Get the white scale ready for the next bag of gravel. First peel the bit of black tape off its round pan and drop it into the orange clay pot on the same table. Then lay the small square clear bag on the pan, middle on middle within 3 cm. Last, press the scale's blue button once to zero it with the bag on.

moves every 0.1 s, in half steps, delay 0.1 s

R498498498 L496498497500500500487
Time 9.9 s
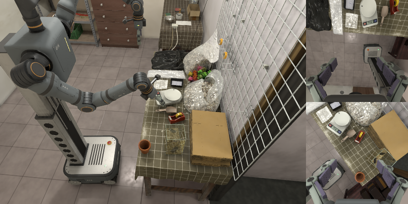C549 R502700429532590529574496433106e411685412 L475669540500600500501500400106e404571544

R498498487498502500500
R499500471496502499500 L496498497500500500474
R501502445490506496500
R502502421487508496500 L496496497500500500464
R502500395479512492500
R502496374475512494500 L496496497500500500475
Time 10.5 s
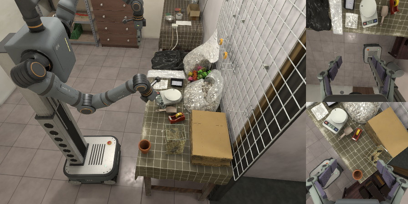C549 R502700422534591525572492431106e411686408 L475670540500600499501499400078e404571544

R500492362471514493500
R496486357471514493500 L498498498500500500480
R493480357469514491500
R490474358469514491500 L496498497502500500479
R486468359467514490500 L496498499
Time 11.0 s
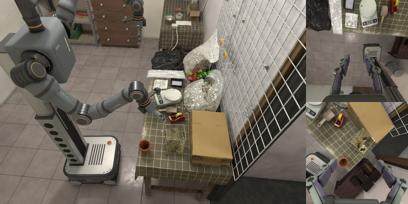C549 R502699395540592504565475428106e410688391 L475669540500600499501499400040e404571544

R484460361467512492500 L496498499500500498479
R481452365465512492500
R479446366465512492500 L496498499500500500479
R476440372463512491500
R471434375463510491500
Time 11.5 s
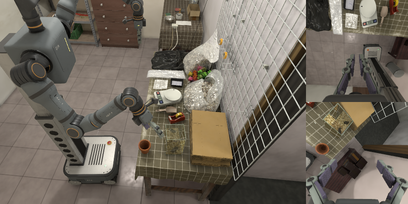C549 R500691367545587479556454431106e407687373 L475669540501600499501499400008e404571544

R471430385463508491500
R471432399467508492500
R475440421472506495500
R480452442478506496500
R486466461484504497500
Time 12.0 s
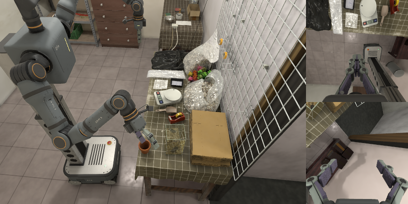C549 R494677344548576457549436441106e402680355 L474669540500600500501500400000e404571544

R490478476488502498500
R492486486
hold
hold
hold
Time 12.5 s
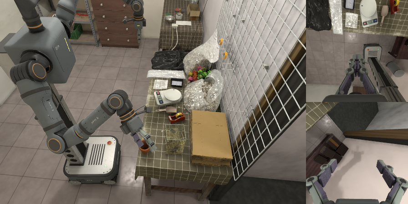C549 R493673339548572450548431446106e400677350 L475670540500600500501500400000e404571544

hold
hold
hold
R496498499 L496496501
L494496501
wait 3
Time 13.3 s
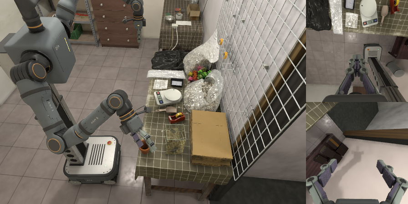C549 R493673339548572450548431446106e400677350 L474669540500600500501500400000e404571544

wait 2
L498498502500500498500
L499496506
R496496501 L500492512499500494500
L503488519499500492500
L504486525498500489500
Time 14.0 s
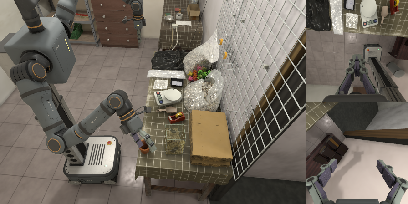C549 R493673339548572450548431446106e400677350 L474669540501600500501500400000e403571545

L507484532498500486500
L508482538499500484500
L511482541500500480500
L512480545498500477500
L516480546496500475500
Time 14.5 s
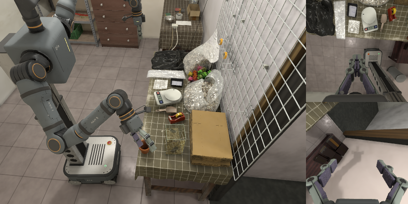C549 R492672339548572450548431446106e400677350 L476666547511599498501498400000e396575554

L518480548497500471500
L522482547497500469500
L527482543498500465500
L534482540498500463500
L541480534497498459500
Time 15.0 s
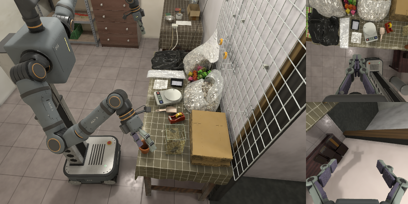C549 R492672339548572450548431446106e400677350 L481662557531595496500495400000e384589567

L546480526497498457500
L553476519496496455500
L559472510496496453500e490636523
L567466500494496450500e500644514
L573458488493494448500e516654501
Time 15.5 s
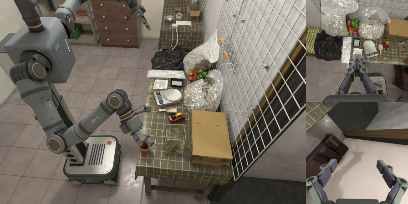C549 R492672339548572450548431446106e400677350 L492658563558581494500492400000e377613576

L578450481493492448500
L581444478491488448500
L580444482490482454500
L579452491486472461500
L574470505481462470500
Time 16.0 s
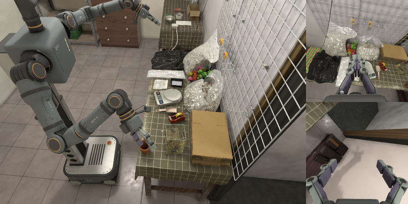C549 R492672339548572450548431446106e400677350 L508649560583556494502486401000e384643573

L573494515475454481500
L566520518469446493500
L561540511465442504500
L556552495461440512500
L549556476463440516500
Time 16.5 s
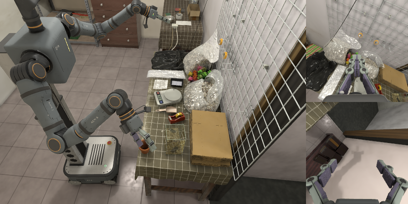C549 R492672339548572450548431446106e400677350 L523648562588546513530468410000e404665556

L542558455466442518500
L537556439472444521500
L531554426479450527500
L526552419487454530500
L519550414496462532500
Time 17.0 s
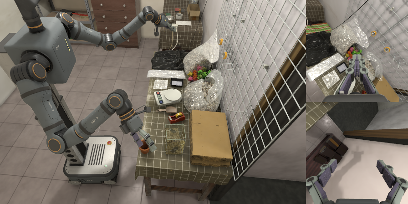C549 R492672339548572450548431446106e400677350 L533660554572562532566456439000e424669529

L513546413506470534500
L507538414515478533500
L502528417519484532500
L497516424521490528500
L494508430522494524500
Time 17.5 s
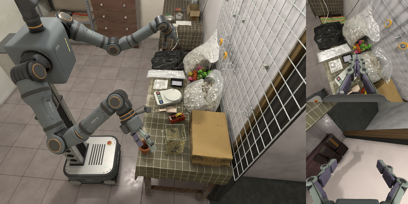C549 R492673339548572450548431446106e400677350 L537669536547574548585476454000e436661506

L492500440521498520500
L493498446517498517500
L493494456516500513500
L494494466512500510500
L494494477509500508500
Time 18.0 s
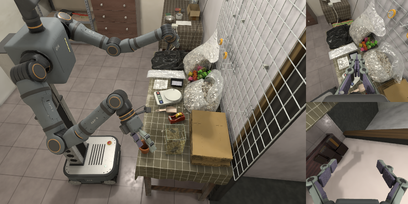C549 R492673339548572450548431446106e400677350 L537670523535572560589495454000e439654495

hold
hold
hold
hold
hold
hold
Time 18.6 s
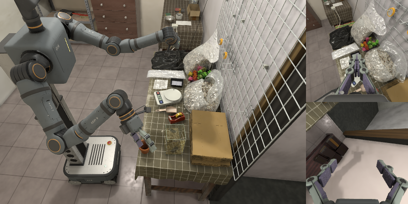C549 R492673339548572450548431446106e400677350 L536669520532571563589500454000e440652492

hold
L495500503
hold
hold
L495498503
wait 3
R498502502 L496502501
R498510502e503514507 L496510501e502506500
R498520502e503524507 L496520501e502516500
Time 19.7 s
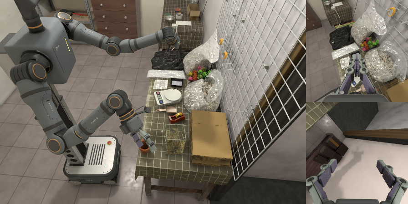C549 R492673339548572450548431446106e400677350 L536670520532571563589500454000e440652492

R496528501e505536505 L498528502e502528500
R498536502e505542505 L498536502e504534501
R498544502e505550505 L498544502e502542500
R498552502e503556507 L495552503e502548500
R496558501e501560506 L495560503e500554500
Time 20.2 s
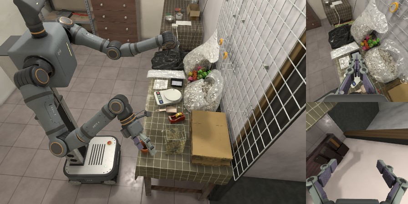C549 R493680339548572450548431446106e400684350 L536677520532571563589500454000e440658492

R496562501e499562506 L495564503e500556500
R496560501e501562506 L497562504e502554500
R498560502e501562506 L498560502e502554500
R498558502e503562507 L498558502e502552500
R498556502e503560507 L496556501e502552500
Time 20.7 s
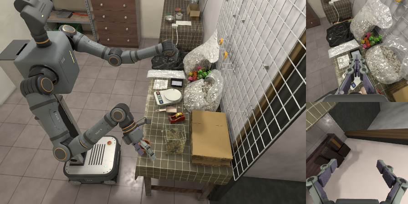C549 R492693339548572450548431446106e399696350 L536690520532571563589500454000e439671492

R496554501e503558507 L496556501e502552500
R496550501e505556505 L496552501e502550500
R496552501e503558505 L498552502e502550500
R498554502e505558505 L497554504e502550500
R498554502e505558507 L497552504e502550500
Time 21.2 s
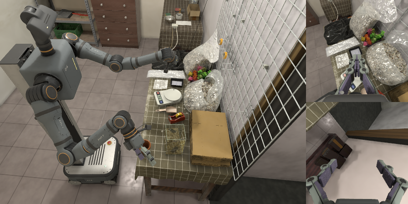C549 R492705339548572450548431446106e399707350 L536702520532571563589500454000e439682492

R498550502e505558507 L495552503e502550500
R498552502e503558505 L496552501e502550500
R496550501e505558505 L496552501e502550500
R496554499e503560505 L498556502e502552500
R498556500e503560505 L498558502e502554500
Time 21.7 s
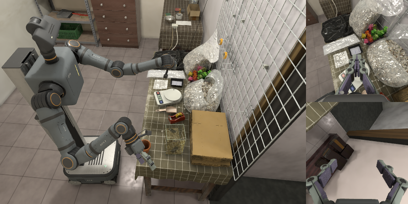C549 R492717339548572450548431446106e399719350 L536714520532571563589500454000e439694492

R498556502e503560507 L498556502e502552500
R498552502e505558507 L498552502e502552500
R498552502e503558507 L496552501e502552500
R498550502e505558505 L496552501e502550500
R498554502e503558507 L496556501e502552500
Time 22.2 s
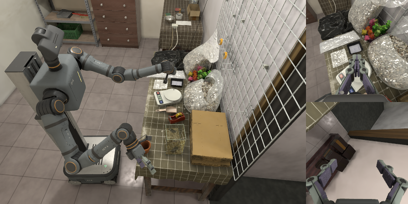C549 R492728339548572450548431446106e399731350 L536725520532571563589500454000e439706492

R498552502e503558505 L498552502e502550500
R498552502e503558505 L497554504e502550500
R496552501e503558505 L497552504e502550500
R496552501e503558505 L497554504e502552500
R496556501e503560505 L498556502e502554500
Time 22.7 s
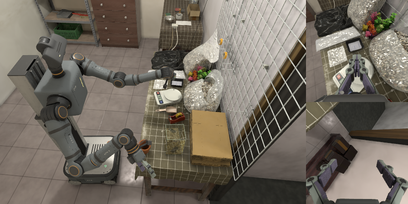C549 R492740339548572450548431446106e399742350 L536737520532571563589500454000e439717492

R498556500e503560505 L498558502e502554500
R498556500e503560507 L496558501e502554500
R498554500e503558507 L496554501e500552500
R498552502e503556507 L496552501e502550500
R498550502e503556507 L498550502e502548500
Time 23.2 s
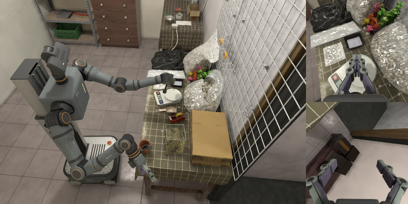C549 R492752338548572450548431446106e399754350 L536749520532571563589500454000e439729492

R498548502e505556505 L498550502e502548500
R498550502e505556505 L498550502e502550500
R498548502e505556505 L498548502e502550500
R498542502e508554503 L498544502e504548501
R498534502e508548503 L498536502e504540501
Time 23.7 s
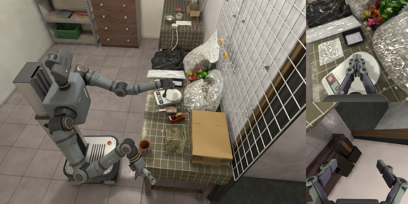C549 R492763339548572450548431446106e399765350 L536759520532571563589500454000e439740492

R498526502e508536503 L498528502e502530500
R498518500e503524505 L498518502e502518500
hold
hold
hold
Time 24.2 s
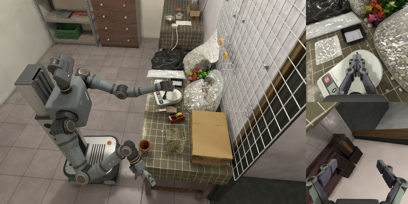C549 R492767338548572450548431446106e400772350 L536764520532571563589500454000e440747492

L500506510500498500518
R498498502 L505512519
L511516528500496500500
L513516529500496498500
L514516527500494498500
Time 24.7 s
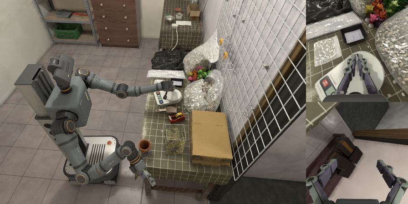C549 R492768338548572450548431446106e400772350 L538766523531571563590500456012e440745493

L508518522
L505516517
L502518513
L501516508
L499516506
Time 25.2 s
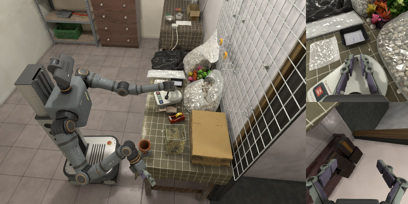C549 R492767339548572450548431446106e400772350 L540770526530571564591500458018e442742496

L497516504
L497518504
hold
hold
hold
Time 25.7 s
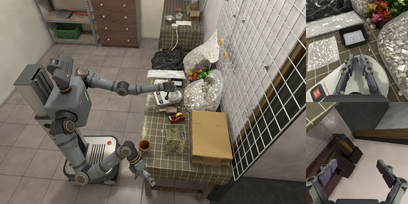C549 R492767338548572450548431446106e400772350 L540771527531570565591499458018e442742496

L497518504498500502491
hold
hold
hold
L500518502
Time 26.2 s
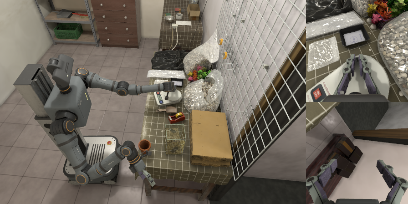C549 R492767338548572450548431446106e400772350 L540771527531569565591500458008e442742496

hold
hold
hold
L498508500
L498500500
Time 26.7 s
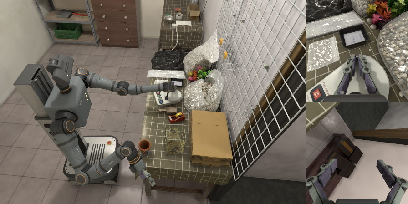C549 R492767338548572450548431446106e400772350 L540771527531569565591500458008e442742496

L498494502
L498488500
L496486497
L493486493500500500517
L488492488
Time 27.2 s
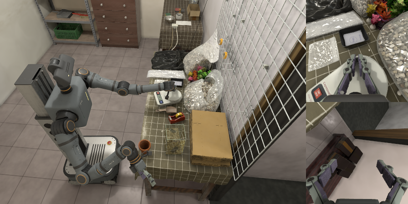C549 R492768339548572450548431446106e400772350 L540770527530570564591500458008e442741496

L488498486
L490500488
hold
hold
L498500502
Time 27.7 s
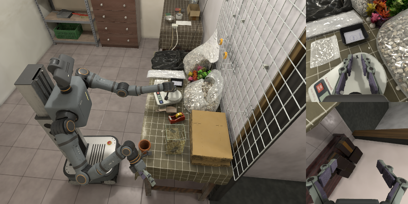C549 R492768339548572450548431446106e400772350 L539770524530570564591500458025e441743495

hold
hold
hold
L496498501500500500476
hold
hold
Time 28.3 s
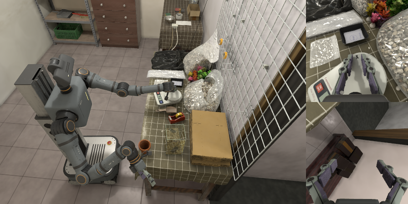C549 R492768339548572450548431446106e400772350 L539770524530570564591500458024e441743495

hold
hold
hold
hold
L498502502498500500500
L498506500
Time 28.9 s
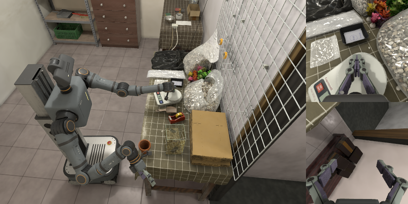C549 R492768339548572450548431446106e400772350 L539770524530570565591500458000e441743495

L498508500
L496506501
L496506501
hold
hold
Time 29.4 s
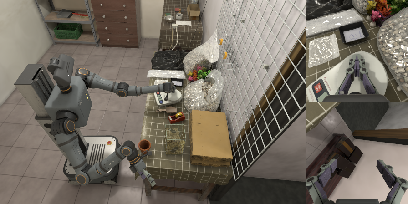C549 R492768339548572450548431446106e400772350 L539771524530571564591500458000e441743495

hold
hold
hold
L498498502
hold
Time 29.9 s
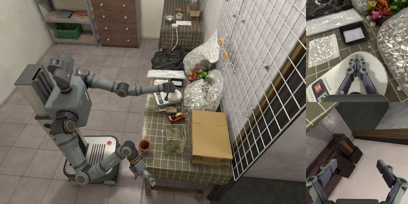C549 R492768338548572450548431446106e400772350 L539771524530571564591500458000e441743495

L497498504
L499498508
L500498512
L502498513
L502498513
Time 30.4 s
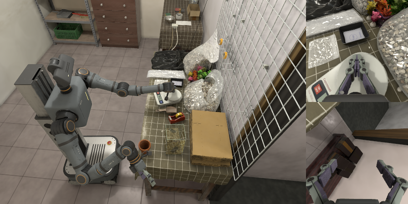C549 R492768339548572450548431446106e400772350 L539771525530571564591500458000e441743495

hold
hold
L497498504
hold
hold
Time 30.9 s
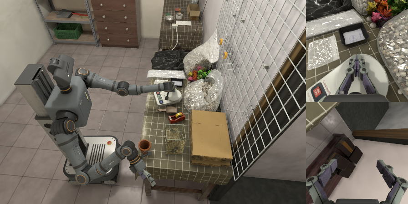C549 R492768339548572450548431446106e400772350 L540771526530571564591500458000e442742496

hold
L499498504
L499498508
L500498510
L500498510
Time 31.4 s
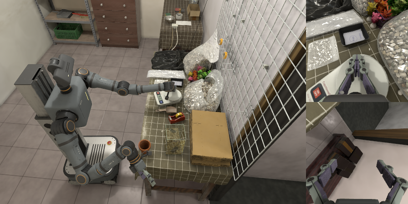C549 R492768339548572450548431446106e400772350 L540771527530571564591500458000e442741496

hold
hold
hold
hold
hold
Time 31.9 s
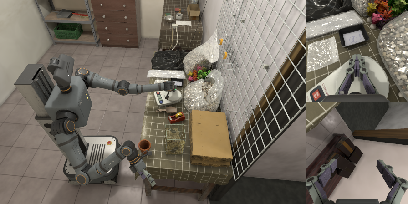C549 R492768339548572450548431446106e400772350 L541771528530571564591500458000e442740497

L496494501
L496490501
L497486506
L500486512500498500524
L503490519
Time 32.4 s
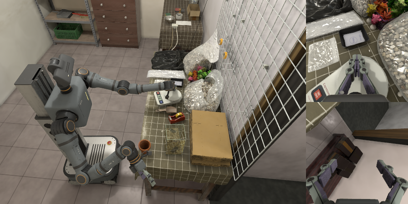C549 R492768339548572450548431446106e400772350 L540770528530571564591500458000e443740497

L502494521
L501498516
hold
hold
hold
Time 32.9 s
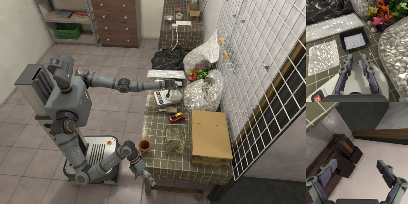C549 R492768339548572450548431446106e400772350 L542769531529571564591500459024e444736498

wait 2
L497506506
L499512508
L498516510
L497514506
L496510501
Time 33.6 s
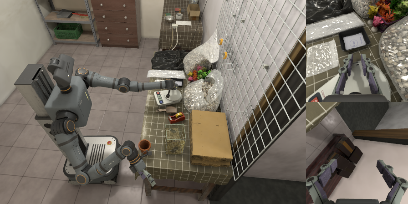C549 R492768339548572450548431446106e400772350 L542772532529571564591500459024e444736499

L494504497
hold
hold
L494498499
hold
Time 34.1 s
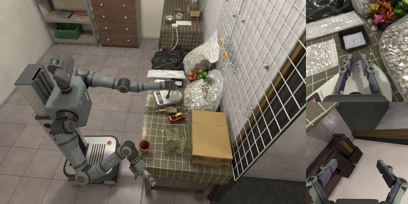C549 R492768339548572450548431446106e400772350 L542773531529571564591500459024e444736499

L494498501500500500484
hold
hold
hold
hold
